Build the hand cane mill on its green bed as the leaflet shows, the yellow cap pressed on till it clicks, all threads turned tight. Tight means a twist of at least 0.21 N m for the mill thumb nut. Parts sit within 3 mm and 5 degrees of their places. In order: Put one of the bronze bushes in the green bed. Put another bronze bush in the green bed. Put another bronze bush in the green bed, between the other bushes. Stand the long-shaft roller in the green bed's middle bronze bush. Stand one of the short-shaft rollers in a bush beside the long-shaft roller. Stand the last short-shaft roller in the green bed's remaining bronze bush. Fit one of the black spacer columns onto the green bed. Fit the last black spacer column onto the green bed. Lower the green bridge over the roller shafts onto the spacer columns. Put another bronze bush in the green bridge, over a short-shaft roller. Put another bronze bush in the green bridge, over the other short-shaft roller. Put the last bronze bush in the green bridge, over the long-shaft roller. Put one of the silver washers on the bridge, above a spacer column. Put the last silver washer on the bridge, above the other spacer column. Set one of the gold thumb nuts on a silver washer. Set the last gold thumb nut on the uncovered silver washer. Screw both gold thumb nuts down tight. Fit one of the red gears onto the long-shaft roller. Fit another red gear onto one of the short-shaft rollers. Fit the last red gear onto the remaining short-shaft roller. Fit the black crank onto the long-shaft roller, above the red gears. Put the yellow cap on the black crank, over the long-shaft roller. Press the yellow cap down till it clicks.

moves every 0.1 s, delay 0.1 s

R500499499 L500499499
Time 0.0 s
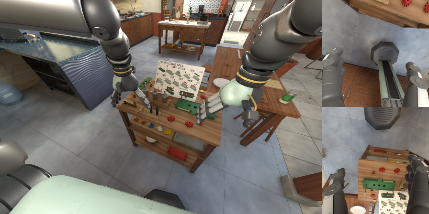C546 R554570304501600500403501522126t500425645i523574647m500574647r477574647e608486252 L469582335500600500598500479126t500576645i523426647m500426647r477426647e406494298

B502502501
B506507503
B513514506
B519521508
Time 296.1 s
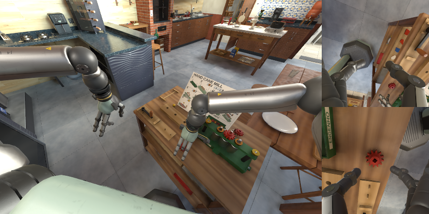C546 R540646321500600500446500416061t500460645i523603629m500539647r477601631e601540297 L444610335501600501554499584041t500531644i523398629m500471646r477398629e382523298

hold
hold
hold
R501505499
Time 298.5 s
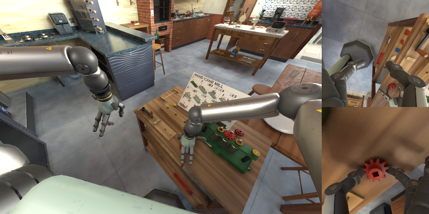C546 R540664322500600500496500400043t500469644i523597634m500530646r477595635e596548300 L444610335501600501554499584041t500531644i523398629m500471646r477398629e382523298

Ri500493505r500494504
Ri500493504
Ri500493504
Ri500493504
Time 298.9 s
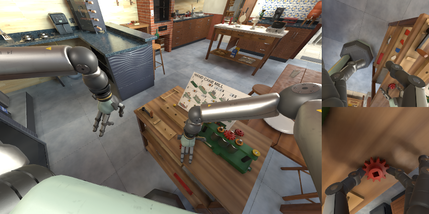C546 R540664322500600500496500400042t500469644i523588640m500530646r477586642e596548300 L444610335501600501554499584041t500531644i523398629m500471646r477398629e382523298

Ri500493504r500503498
R500500499i500493504
hold
hold
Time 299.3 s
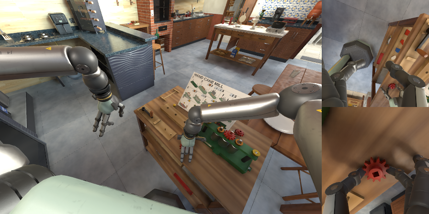C546 R540664322500600500496500400042t500469644i523581644m500530646r477585642e596548300 L444610335501600501554499584041t500531644i523398629m500471646r477398629e382523298

R504485501500502500500
R510469503500505500500
R520461506500510500500
R530458508500515500500
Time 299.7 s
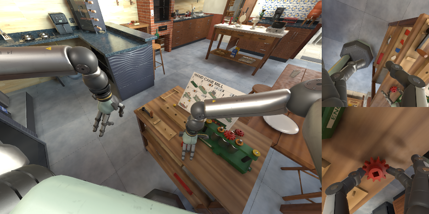C546 R544653323500600500487501401042t500469644i523580645m500530646r477585642e601541297 L444610335501600501554499584041t500531644i523398629m500471646r477398629e382523298

R534457510500517501500e525474480
R534459511500516501500
R533459511500516500500
R533459511500517500500
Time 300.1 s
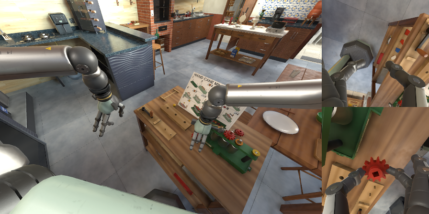C546 R558635328499600501463500407042t500469644i523579645m500530646r477585642e612530287 L444610335501600501554499584041t500531644i523398629m500471646r477398629e382523298

R535459512500518500500
R536461512499518500500
R538464512499519499500
R539468513500519499500e508487486
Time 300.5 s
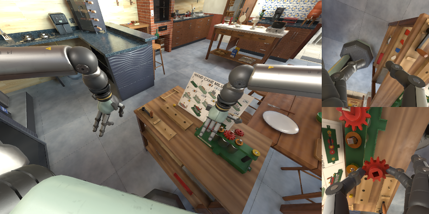C546 R572620333499600500442500419042t500469644i523579645m500530646r477585642e618525281 L444610335501600501554499584041t500531644i523398629m500471646r477398629e382523298

R533478511501516500500e506491489
R523489506501511500500
R512495503500506500500
R503497500500502500500
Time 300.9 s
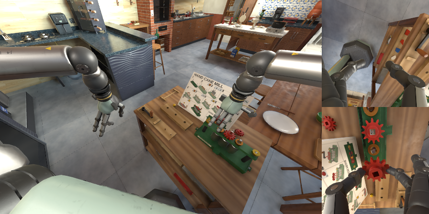C546 R584612337499600501426500433042t500469644i523579645m500530646r477586642e621521275 L444610335501600501554499584041t500531644i523398629m500471646r477398629e382523298

hold
hold
R500499499
hold
R503505497
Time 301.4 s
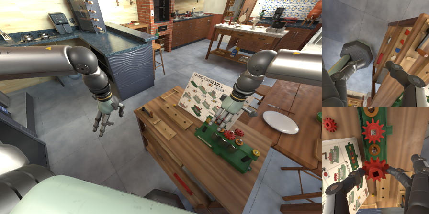C546 R585612338499600501425500434042t500469644i523579645m500530646r477586642e621521275 L444610335501600501554499584041t500531644i523398629m500471646r477398629e382523298

R507514492500501499500
R509519489501502499500
R509517490
R508513492500501500500
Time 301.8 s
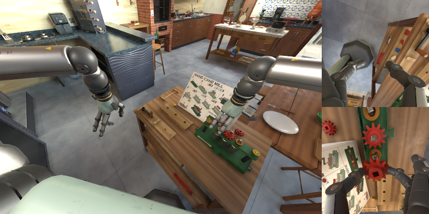C546 R587619335500600502424501435042t500469644i523579645m500530646r477586642e625525273 L444610335501600501554499584041t500531644i523398629m500471646r477398629e382523298

R504510495
R501509497
R500509498
R500507499
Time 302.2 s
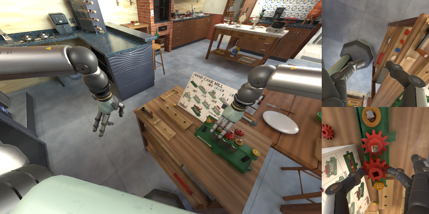C546 R589623333500600501424501435042t500469644i523579645m500530646r477586642e625527273 L444610335501600501554499584041t500531644i523398629m500471646r477398629e382523298

R500503499
hold
hold
hold
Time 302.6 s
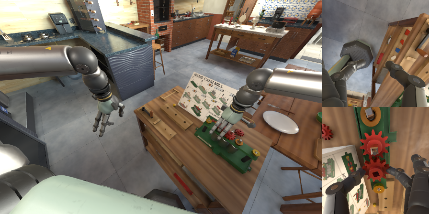C546 R589625333500600501424501435042t500470644i523579645m500530646r477586642e626528273 L444610335501600501554499584041t500531644i523398629m500471646r477398629e382523298

R501502499
R501505499
R501507499
R501508499
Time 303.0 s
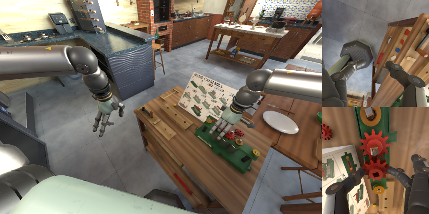C546 R589626334500600502424501435042t500470644i523579645m500530646r477586642e626529274 L444610335501600501554499584041t500531644i523398629m500471646r477398629e382523298

hold
hold
hold
hold
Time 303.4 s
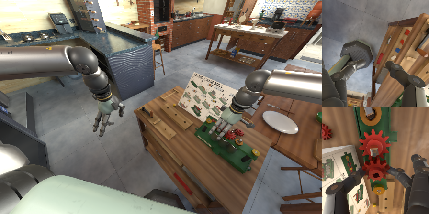C546 R589627334500600502424501435042t500470644i523579645m500530645r477586642e626530274 L444610335501600501554499584041t500531644i523398629m500471646r477398629e382523299

hold
R501506498
R501500498
R501488498e498492499
R499474500e496484498
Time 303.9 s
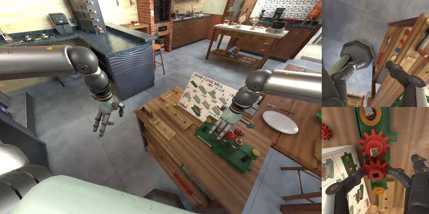C546 R589627334500600502424501435042t500470644i523579645m500530646r477586642e626529274 L444610335501600501554499584041t500531644i523398629m500471646r477398629e382523298

R495462503
R492464506501499501500
R490476510504499503500
R491490509506499504500
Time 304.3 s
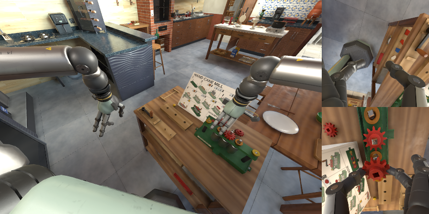C546 R587613336499600503424501435042t500470644i523579645m500530646r477586642e624522272 L444610335501600501554499584041t500531644i523398629m500471646r477398629e382523298

R496499504506499504500
R500501500505500503500
R501501498
R500499498501500501500
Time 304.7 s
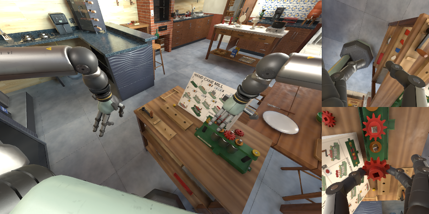C546 R585612338494599510424502435042t500470644i523579645m500530646r477586642e627524269 L444610335501600501554499584041t500531644i523398629m500471646r477398629e382523298

hold
hold
hold
R505509494500501500500
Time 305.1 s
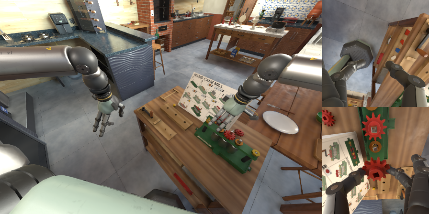C546 R585613338494599511425502434042t500470644i523579645m500530646r477586642e627524269 L444610335501600501554499584041t500531644i523398629m500471646r477398629e382523298

R509519489499502500500
R510520487499502500500
R509515490
R506512493
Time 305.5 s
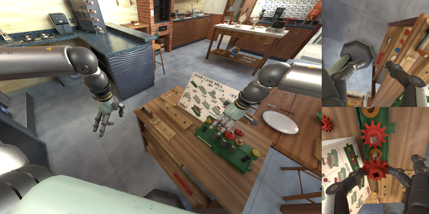C546 R588619335494599510423502436042t500470644i523579645m500530646r477586642e630528267 L444610335501600501554499584041t500531644i523398629m500471646r477398629e382523298

R502509496
R500509498
R500509498e498501503
R501505499
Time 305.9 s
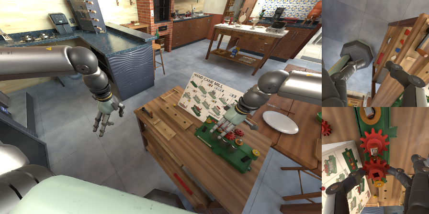C546 R589625333494599510423501436042t500470644i523579645m500530646r477586642e631530267 L444610335501600501554499584041t500531644i523398629m500471646r477398629e382524298

R500500499
hold
hold
R500502499
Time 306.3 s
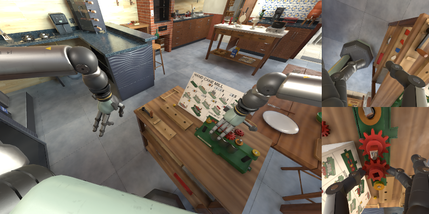C546 R589626333494599510423502436042t500470644i523579645m500530646r477586642e631530267 L444610335501600501554499584041t500531644i523398629m500471646r477398629e382523298

R500505499
R500507499
R501508499
R501507498499501500500
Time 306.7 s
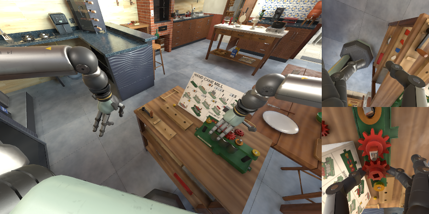C546 R589627334494599510423502436042t500470644i523579645m500530646r477586642e631531268 L444610335501600501554499584041t500531644i523398629m500471646r477398629e382523298

R501507498
hold
hold
hold
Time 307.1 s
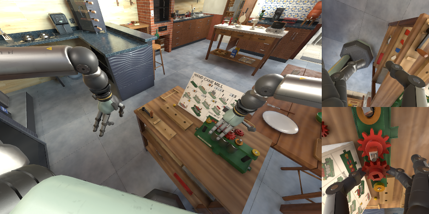C546 R589627334494599510423501437041t500470644i523579645m500530645r477586642e631531268 L444610335501600501554499584041t500531644i523398629m500471646r477398629e382523299

hold
R501493498
R501478499
R497465503499499499500
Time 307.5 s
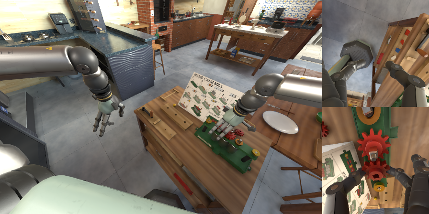C546 R589625333494599509423501437042t500470644i523579645m500530646r477587642e631529267 L444610335501600501554499584041t500531644i523398629m500471646r477398629e382523298

R493462505497499497500
R489472508496498497500
R488484510
R493495507504499503500
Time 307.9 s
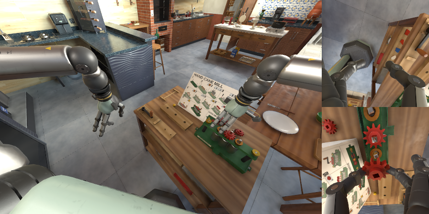C546 R586612337497600505424501435042t500470644i523579645m500530646r477587642e625523272 L444610335501600501554499584041t500531644i523398629m500471646r477398629e382523298

R499500501509500507500
R503502497510500507500
R503501497508500505500e514507483
R501500498504500503500
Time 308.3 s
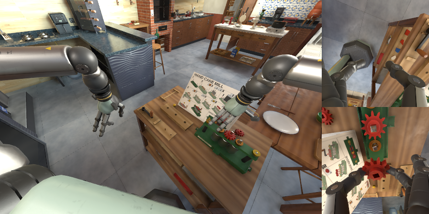C546 R585613338489598516424502435042t500470644i523579645m500530646r477587642e631527264 L443610335500600501554499584041t500531644i523398629m500471646r477398629e381523298

hold
hold
R499499499
hold
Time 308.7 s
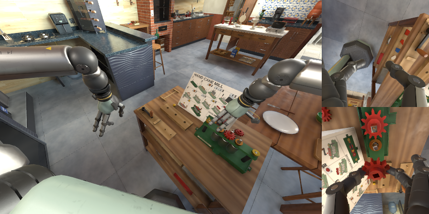C546 R585613338487598518424502435042t500470644i523579645m500530646r477587642e632527263 L444610335501600501554499584041t500531644i523398629m500471646r477398629e382523298

hold
hold
R500499498
hold
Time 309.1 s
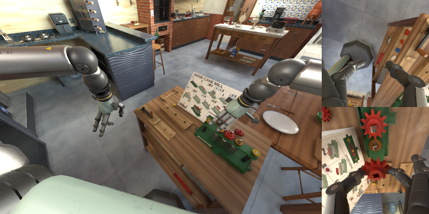C546 R585613338487598518424502435042t500470644i523579645m500530646r477587642e632527263 L444610335501600501554499584041t500531644i523398629m500471646r477398629e382523298

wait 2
R504509494500502500500
R508519489499503500500
R509519488498503500500
R507514490
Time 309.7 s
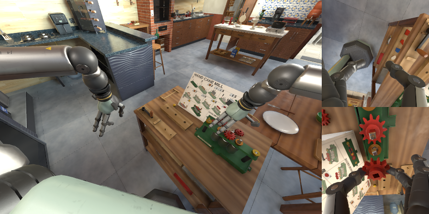C546 R587618335488598517422501437042t500470644i523579645m500530646r477587642e634530261 L444610335501600501554499584041t500531644i523398629m500471646r477398629e382523298

R505511493500501500500
R502510496
R500510498
R500509499
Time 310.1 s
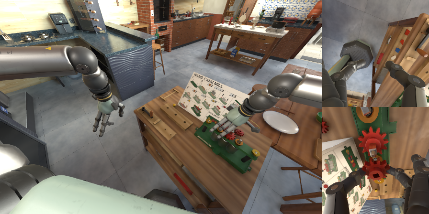C546 R589624333488598517421501438042t500470644i523579645m500530646r477587642e635533261 L444610335501600501554499584041t500531644i523398629m500471646r477398629e382523298

R500505499t500519494i500499500m500472492
hold
hold
hold
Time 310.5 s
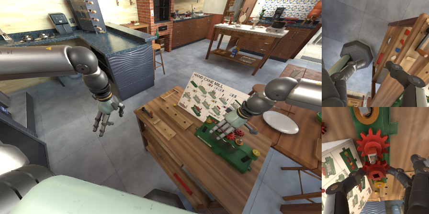C546 R589626333488598517421501438042t500470644i523578645m500530646r477587642e635534261 L444610335501600501554499584041t500531644i523398629m500471646r477398629e382523298

R500502499
R500505499
R500507499e497500505
R500508498
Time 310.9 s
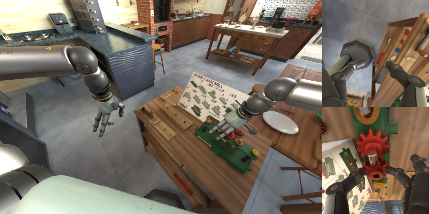C546 R589627333488598517422501438042t500470644i523578645m500530646r477587642e635534261 L444610335501600501554499584041t500531644i523398629m500471646r477398629e382523298

hold
R500507498
hold
hold
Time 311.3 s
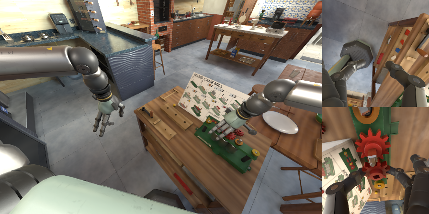C546 R589628334488598517422501438041t500471644i523578645m500530646r477587642e635534262 L444610335501600501554499584041t500531644i523398629m500471646r477398629e382523299

hold
R500503499
R499500499
R498499500
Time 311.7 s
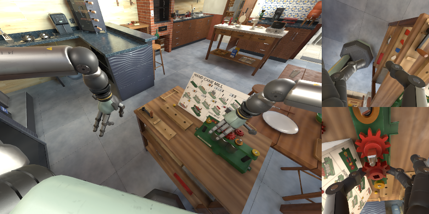C546 R589627334488598517422501438041t500471644i523578645m500530646r477587642e635534262 L444610335501600501554499584041t500531644i523398629m500471646r477398629e382523298

R497499501
R497500502
R497502501500500500500
R497503501
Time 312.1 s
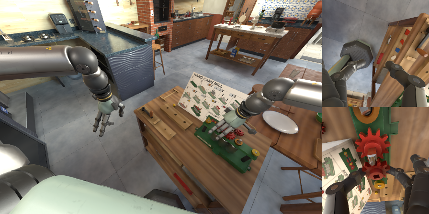C546 R588627334488598516421501438042t500471644i523578645m500530646r477587642e634533263 L444610335500600501554499584041t500531644i523398629m500471646r477398629e381523299

R497504501
R498506501500499500500
R498507500500497500500
R499507499500497500500
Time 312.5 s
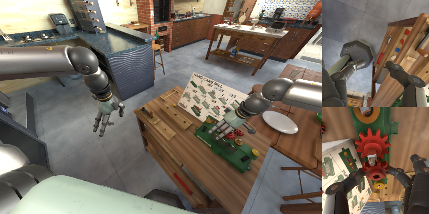C546 R589628334488598516423501437041t500470644i523578645m500530646r477587642e635534263 L444610336500600501554499584041t500531644i523398629m500471646r477398629e382523299

R499506499500498500500t500517495i500499500m500471490
R499506499500498500500
hold
hold
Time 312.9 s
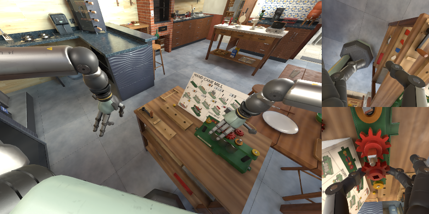C546 R589628334487598516424501435041t500470644i523577645m500529646r477587642e635534263 L444610336501600501554499584041t500531644i523398629m500471646r477398629e382523299

R500502499500501500500
R500499499500502500500
R500496500500502500500
R499493500500502500500
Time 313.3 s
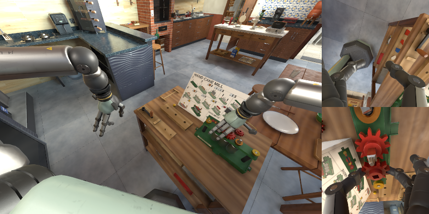C546 R589627333488598516422501437042t500470644i523577645m500529646r477587642e635534262 L444610335500600501554499584041t500531644i523398629m500471646r477398629e382523298

R498494500
R498496501
hold
hold
R498498501
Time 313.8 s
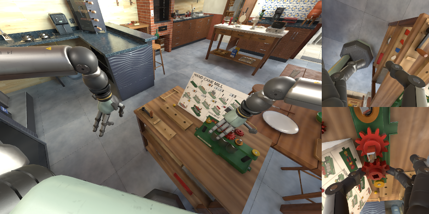C546 R589626334488598516422501438042t500469644i523577645m500529646r477587642e635533262 L444610335500600501554499584041t500531644i523398629m500471646r477398629e382523298

R498499501
R498501501501501500500
R497502502
R497503502
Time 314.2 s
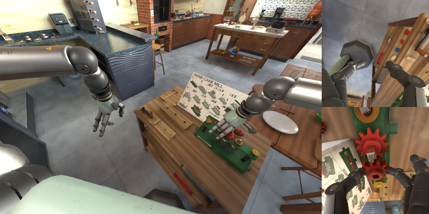C546 R588627334488598516421501438042t500469644i523577645m500529646r477587642e634534263 L444610335500600501554499584041t500531644i523398629m500471646r477398629e382523298

R498503502
hold
hold
hold
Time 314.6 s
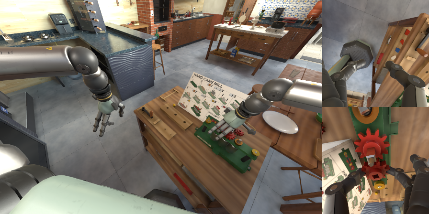C546 R588628334488598516421501438042t500469644i523577645m500529646r477587642e634534263 L444610335500600501554499584041t500531644i523398629m500471646r477398629e382523299

R498501501500499500500
R499502500500498500500
R499503499500497500500
R500502499501496500500
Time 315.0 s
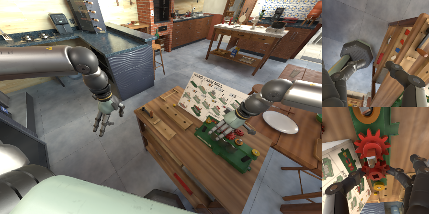C546 R589629333488598515423501436042t500469644i523577645m500529646r477587642e635534263 L444610335500600501554499584041t500531644i523398629m500471646r477398629e382523298

R500501499501496500500
R500500499500496500500
R500500499500499500500
R500500499500501500500
